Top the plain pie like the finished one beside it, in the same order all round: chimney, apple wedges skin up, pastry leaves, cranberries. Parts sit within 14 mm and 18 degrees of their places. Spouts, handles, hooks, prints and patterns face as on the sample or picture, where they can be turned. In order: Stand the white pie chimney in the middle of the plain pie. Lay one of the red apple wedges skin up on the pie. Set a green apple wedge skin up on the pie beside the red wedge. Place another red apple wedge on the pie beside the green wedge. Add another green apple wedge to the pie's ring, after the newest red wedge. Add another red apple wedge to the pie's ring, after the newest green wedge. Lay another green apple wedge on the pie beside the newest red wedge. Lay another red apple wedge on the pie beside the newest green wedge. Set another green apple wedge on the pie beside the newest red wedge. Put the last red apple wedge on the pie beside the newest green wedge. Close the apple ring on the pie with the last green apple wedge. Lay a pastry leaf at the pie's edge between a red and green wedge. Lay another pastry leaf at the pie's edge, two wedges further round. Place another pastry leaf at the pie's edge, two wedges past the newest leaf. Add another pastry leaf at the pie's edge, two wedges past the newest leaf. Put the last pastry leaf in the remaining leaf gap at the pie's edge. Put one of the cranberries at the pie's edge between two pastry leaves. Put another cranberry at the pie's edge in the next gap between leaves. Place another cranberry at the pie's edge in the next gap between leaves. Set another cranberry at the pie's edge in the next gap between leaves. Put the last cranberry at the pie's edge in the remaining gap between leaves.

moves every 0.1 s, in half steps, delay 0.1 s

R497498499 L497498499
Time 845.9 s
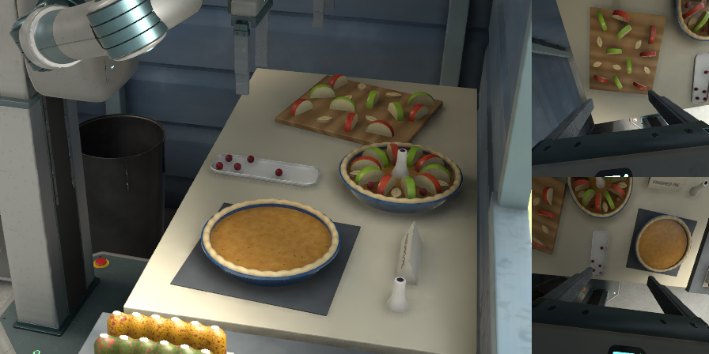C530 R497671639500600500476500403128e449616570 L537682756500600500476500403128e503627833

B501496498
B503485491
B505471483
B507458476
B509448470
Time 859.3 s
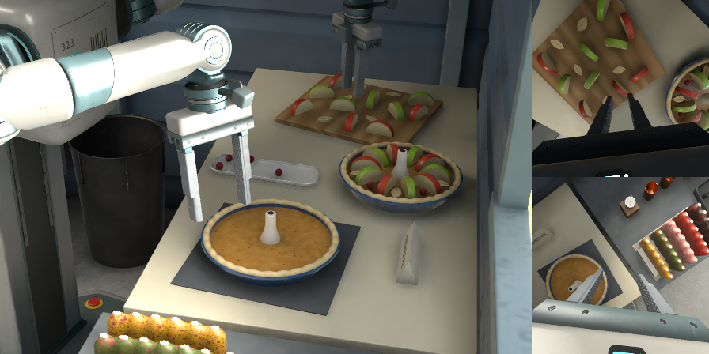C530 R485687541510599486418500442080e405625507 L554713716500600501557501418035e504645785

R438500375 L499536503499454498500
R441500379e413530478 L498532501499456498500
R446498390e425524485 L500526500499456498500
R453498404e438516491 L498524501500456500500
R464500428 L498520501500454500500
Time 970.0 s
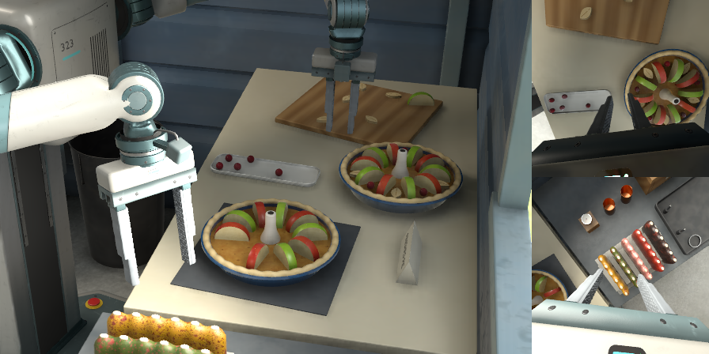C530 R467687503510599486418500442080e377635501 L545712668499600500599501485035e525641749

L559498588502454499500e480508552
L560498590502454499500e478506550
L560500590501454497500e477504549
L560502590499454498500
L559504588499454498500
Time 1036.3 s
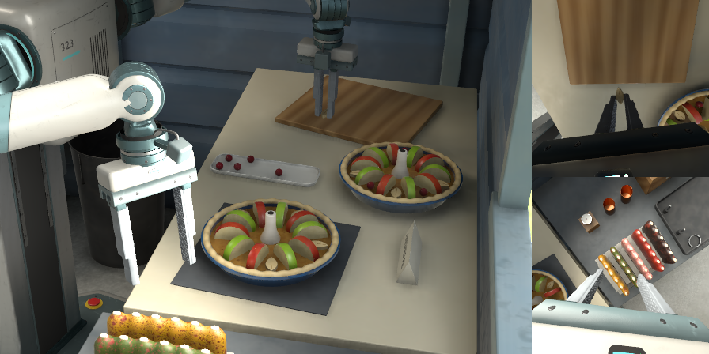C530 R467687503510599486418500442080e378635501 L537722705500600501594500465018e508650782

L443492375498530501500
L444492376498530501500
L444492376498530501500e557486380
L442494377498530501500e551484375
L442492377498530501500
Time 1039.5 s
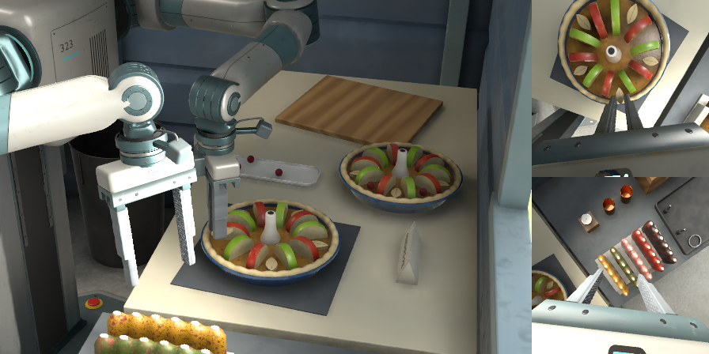C530 R467687503510599486418500442080e378635501 L483721579500600500534500406018e515646657

hold
hold
L501508504500502500500
L502520506
L503526508
L504524507
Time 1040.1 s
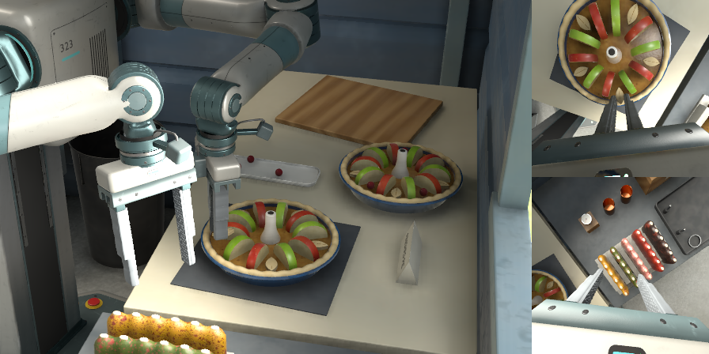C530 R467687503510599486418500442080e378635501 L483722579500600501533500406018e515647658

L505522504
L502524503
L499520503
L498514501
L498506501
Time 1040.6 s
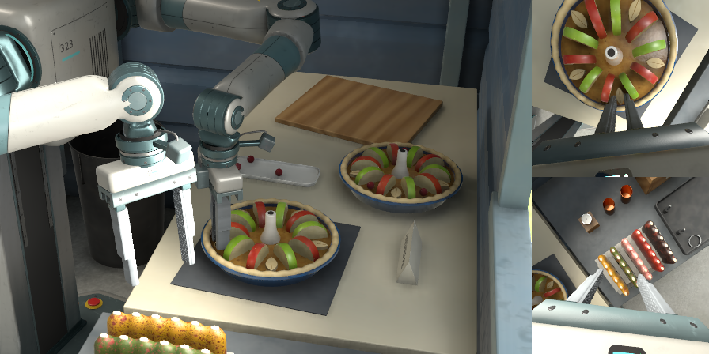C530 R467687503510599486418500442080e378635501 L484728580500600501533501406018e516650658

L499502503500500500505
hold
hold
hold
L499480503
L498464501
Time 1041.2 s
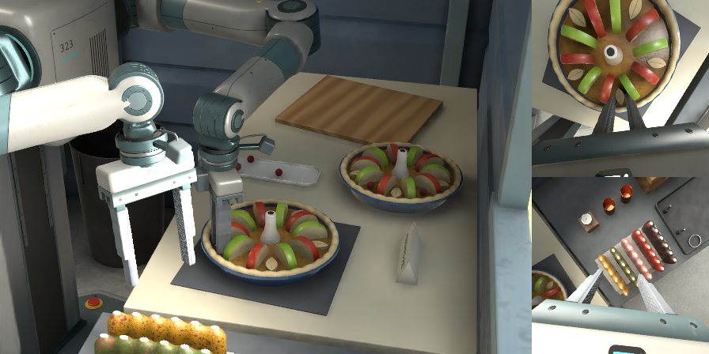C530 R467687503510599486418500442080e378635501 L484729580500600501533501406023e516651658

L498446501
L497436502
L499420503e496450505
L501404504e494440506
L506388516
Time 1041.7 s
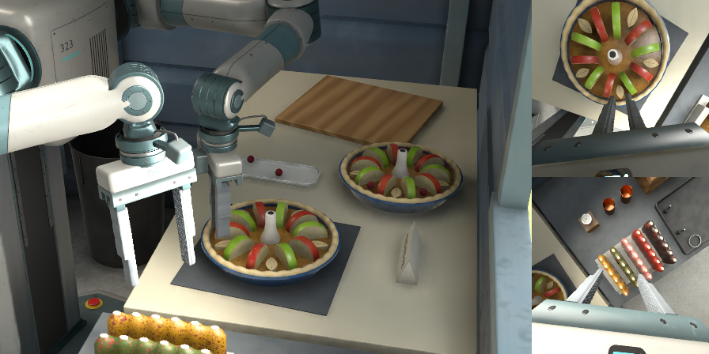C530 R467687503510599486418500442080e378635501 L484718580500600501533501406023e516644658

R500498507500500500460 L512380533500500500540
R506502527500502500460 L523388557500500500540
R514506553500504500464 L536402579500500500540
R523514585500506500500 L545426600500500500521
R529518608501508502500 L551446613
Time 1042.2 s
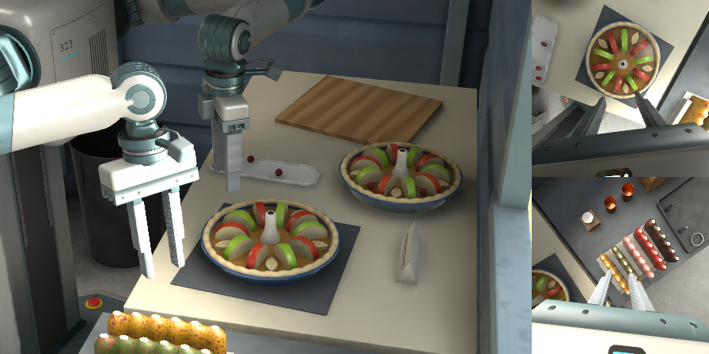C530 R468688507510599486418500443026e379634501 L487695588500600500533500406068e518630667

R532524623503512501500e570484511 L554466620
R533526629503514501500e580480516 L555478622
R535526631503518501500e588478520 L556488624
R533524632504520502500e599484525 L554494625
R535524631506522501500e602484530 L554496625
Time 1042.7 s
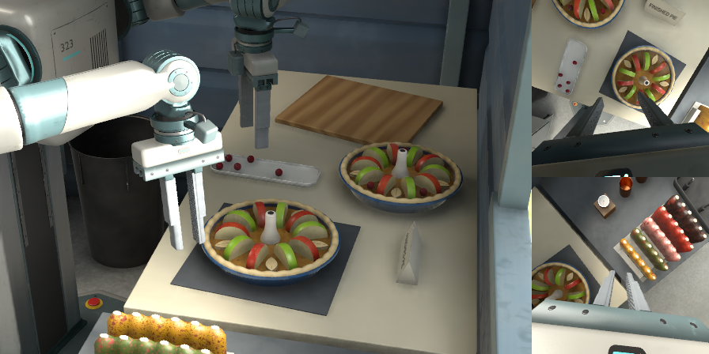C530 R475693532508599486413500451026e394631503 L499687613500600500533499406080e526627693

R533526632506524501500e608484539 L554498625
R533526632506526501500e608486543 L556498624
R533526632506528501500e611488551 L557498625
R535524631506530501500e612494555 L557498625
R535524631506532501500e608492560 L554498625
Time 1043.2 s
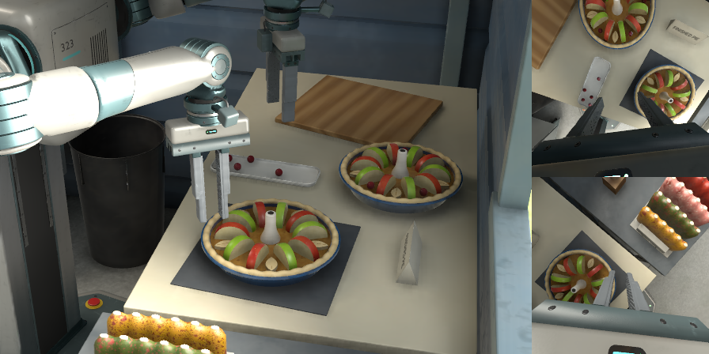C530 R483699560504599488405500468026e417627512 L512687639500600500533500405080e529630722

R535526631507532500500 L554498625
R535526631507532500500 L554498625e473522619
R533526632507532500500 L556498624e467518613
R533526632507532500500 L556498624
R535526631506532498500 L555498622
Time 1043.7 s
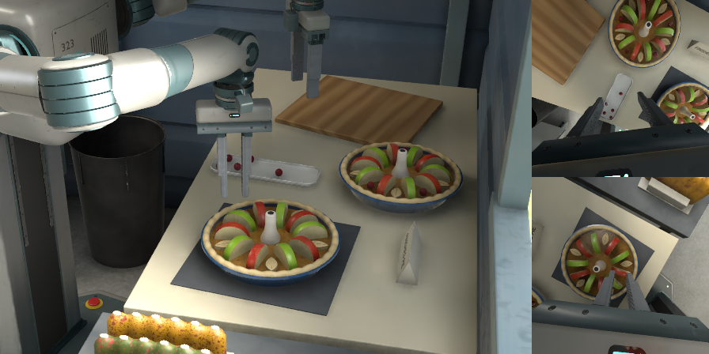C530 R491705588500600491400500492026e440626527 L525687666500600500533500405080e524635750

R533526629506530498500e587510591 L555498622
R533526629506530498500e582510594 L555498622
R532526628506530498500e576514596 L554498620
R535526628506528498500e571518599 L553498619
R534526626506526498500 L551498615
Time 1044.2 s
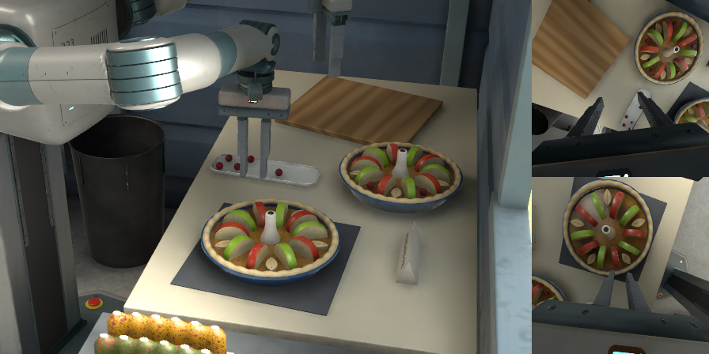C530 R499711617499600495401500515026e459627547 L537687693500600500533500405080e514640772

R534530626506524498500 L547496603
R534532626505522497500 L539496587
R533538622503520498500 L529496565
R531544614503518498500 L519498547
R525550599503516498500 L509498525
